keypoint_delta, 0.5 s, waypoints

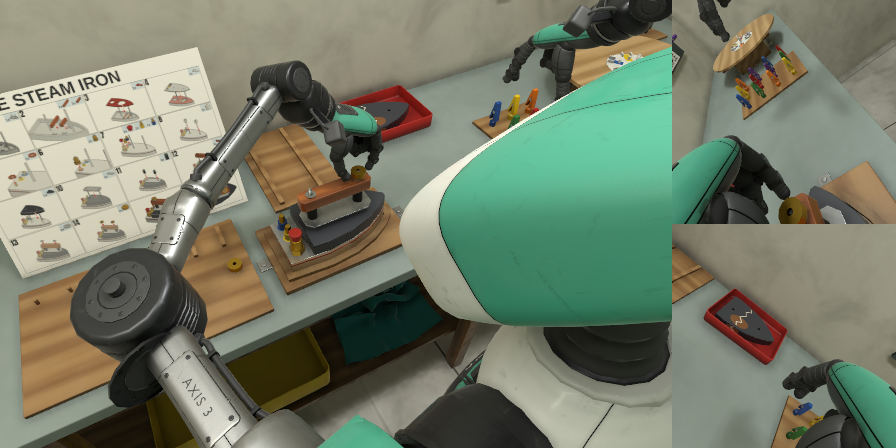R 322 413 652, 0 100 1, -45 -1 89, 96, tips 15 -12 123, 24 106 124, 6 106 125, -10 40 66, -21 39 59. L 27 504 573, 4 100 2, -85 4 -52, 18, tips 15 -24 124, 15 -70 125, 6 -43 70, -10 -40 64, -21 -39 56. Base. Camera 655, -1 75 67, 100 2 0

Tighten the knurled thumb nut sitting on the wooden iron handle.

R500500500t501499500m500500500r500500500l500500500 L504499496522500487462500524t500500500i500501500m500500503r500500502l500500503 B500500500
